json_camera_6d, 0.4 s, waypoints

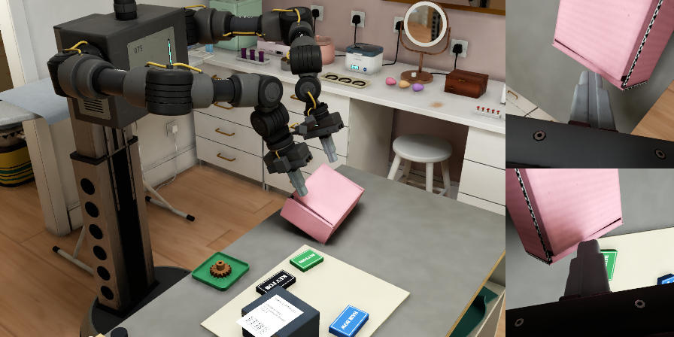R 127 57 1461, 41 86 30, 79 -18 -59, 0. L 227 -31 1621, 35 92 20, -79 18 59, 0. Base. Camera 881, -2 -88 -47
{"right": {"position": [0.127, 0.057, 1.461], "rotation": [0.453, -0.474, 0.755, 0.792, -0.175, -0.585], "gripper": 0.000}, "left": {"position": [0.227, -0.031, 1.621], "rotation": [-0.507, 0.363, -0.782, -0.787, 0.176, 0.592], "gripper": 0.000}, "base": [0.000, 0.000, 0.000]}

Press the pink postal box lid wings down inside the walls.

{"right": {"position": [0.134, 0.050, 1.453], "rotation": [0.471, -0.481, 0.739, 0.867, 0.098, -0.489], "gripper": 0.001}, "left": {"position": [0.235, -0.038, 1.613], "rotation": [-0.489, 0.363, -0.793, -0.866, -0.098, 0.490], "gripper": 0.000}, "base": [0.000, 0.000, 0.000]}
